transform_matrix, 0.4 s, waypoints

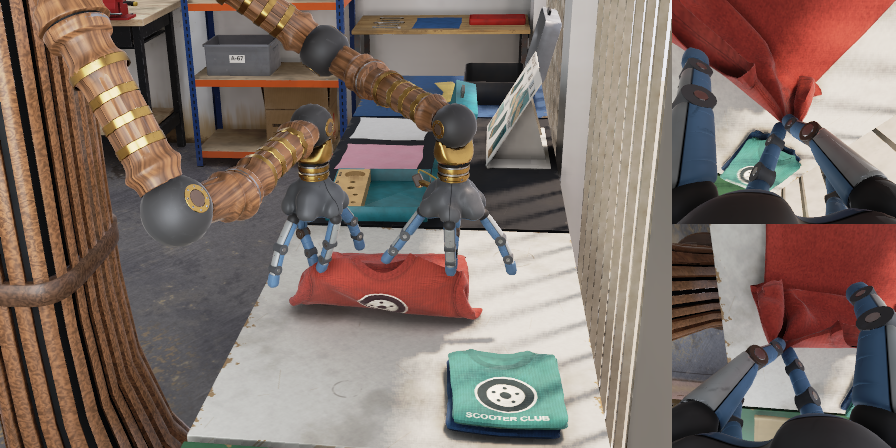R 444 19 147, 0 0 -100, 77 -64 0, 0, tips 0 -10 183, 115 0 177, 0 8 183, -115 0 177. L 709 22 147, 0 0 -100, 9 100 0, 0, tips 0 10 183, 129 0 171, 0 -7 183, -115 0 177. Base. Camera 716 -1584 911, -13 91 -39, 99 13 -3
right matrix: 0.637 0.771 0.000 0.444 0.771 -0.637 0.001 0.019 0.000 -0.001 -1.000 0.147; gripper: 0.000; thumb: 0.000 -0.010 0.183; index: 0.115 0.000 0.177; middle: 0.000 0.008 0.183; ring: -0.115 0.000 0.177
left matrix: -0.996 0.088 -0.004 0.709 0.088 0.996 0.002 0.022 0.004 0.001 -1.000 0.147; gripper: 0.000; thumb: 0.000 0.010 0.183; index: 0.129 0.000 0.171; middle: 0.000 -0.007 0.183; ring: -0.115 0.000 0.177
base: 0.000 0.000 0.000

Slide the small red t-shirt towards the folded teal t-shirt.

right matrix: 0.637 0.771 -0.001 0.445 0.771 -0.637 -0.002 -0.048 -0.003 0.001 -1.000 0.075; thumb: 0.000 0.031 0.154; middle: 0.000 -0.043 0.140; ring: -0.116 0.000 0.177
left matrix: -0.996 0.089 0.000 0.709 0.089 0.996 -0.002 -0.044 0.000 -0.002 -1.000 0.074; thumb: 0.000 -0.031 0.154; index: 0.130 0.000 0.170; middle: 0.000 0.046 0.139; ring: -0.116 0.000 0.177
